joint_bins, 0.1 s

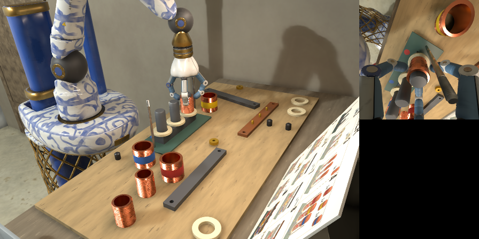R joints -24 14 17 122 -6 45 35, 346 233 94, 0 0 -100, 98 18 0, 51, tips 0 -33 134, 29 17 134, -29 17 134. Torso joints 531. Base. Camera 993 -407 498, -65 60 -46, 71 70 -9

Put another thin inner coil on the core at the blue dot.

128 126 128 127 129 130 127 91 128 128 128 128 128 128 128 128 128 128 128 128 128
